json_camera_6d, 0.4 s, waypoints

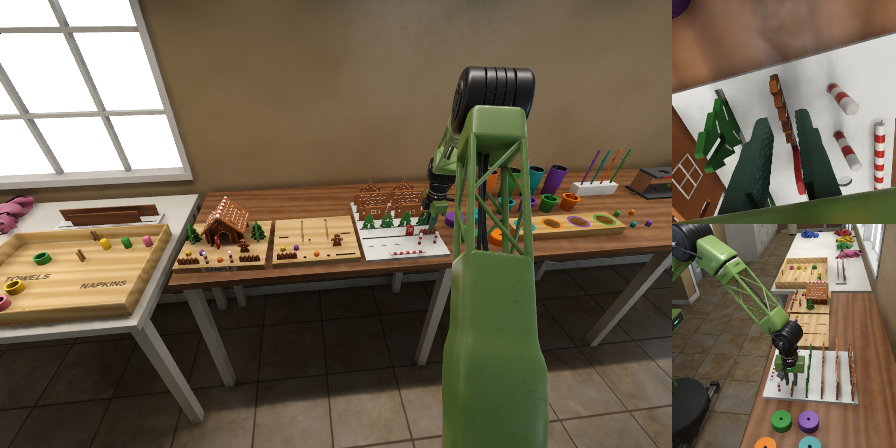R 362 12 1190, 0 80 60, 11 59 -80, 22. Base. Camera 757, 0 -80 -60
{"arm": {"position": [0.362, 0.012, 1.190], "rotation": [0.994, -0.064, 0.087, 0.108, 0.595, -0.797], "gripper": 0.022}, "base": [0.000, 0.000, 0.000]}

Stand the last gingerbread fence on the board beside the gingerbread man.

{"arm": {"position": [0.361, 0.039, 1.212], "rotation": [0.994, -0.064, 0.087, 0.108, 0.595, -0.796], "gripper": 0.022}, "base": [0.000, 0.000, 0.000]}
